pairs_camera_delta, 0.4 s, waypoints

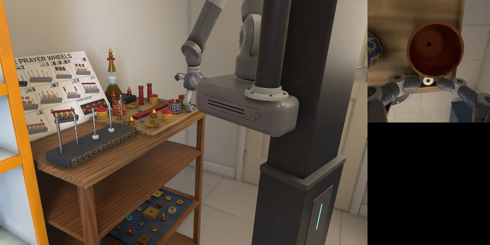R 55 -71 1320, 5 90 43, 54 -39 75, 26, tips 0 -25 158, 30 125 157, 0 23 160, -30 125 157. Base. Camera 396, 2 -94 -34

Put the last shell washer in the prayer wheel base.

position x=+0 y=+3 z=+1 rotation rx=+0.3 ry=-0.1 rz=-0.1 grip=-5 thumb thumb_x=+0 thumb_y=+4 thumb_z=+0 index index_x=+0 index_y=+0 index_z=+0 middle middle_x=+0 middle_y=-4 middle_z=+0 ring ring_x=+0 ring_y=+0 ring_z=+0 | base forward=+0 left=+0 turn_left=+0.0
